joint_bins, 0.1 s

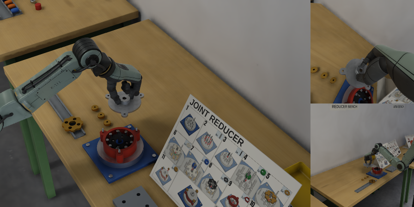R joints -34 21 97 4 -81 -6, 576 369 969, -1 -1 -100, 76 65 -1, 16, tips 20 32 149, 20 81 150, 9 54 76, -13 52 68. Torso joints 730. Base. Camera 845 -795 1975, -11 75 -66, 99 14 0

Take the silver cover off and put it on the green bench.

120 135 116 123 134 135 4 128 128 128 128 128 128 128 128 128 128 128 128 128 128 128 128
